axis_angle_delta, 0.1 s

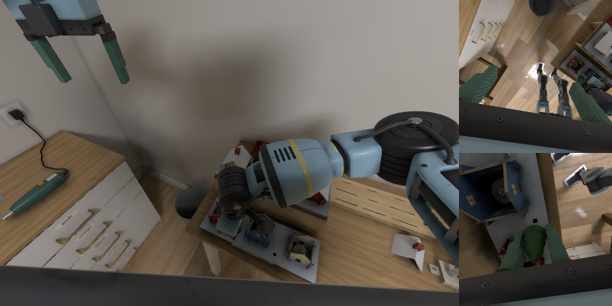R 339 -3 877, -2 -3 -100, -93 37 0, 31. L 471 287 1261, 1 0 -100, 0 -100 0, 110. Base. Camera 130 4 1414, 69 3 -72, 5 -100 0

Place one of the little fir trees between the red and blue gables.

right position: 0.0 -0.1 -0.9; rotation: 0.02 0.15 -0.99 0.3; gripper: 2.5
left position: 0.0 0.0 0.0
base: 0.0 0.0 0.0
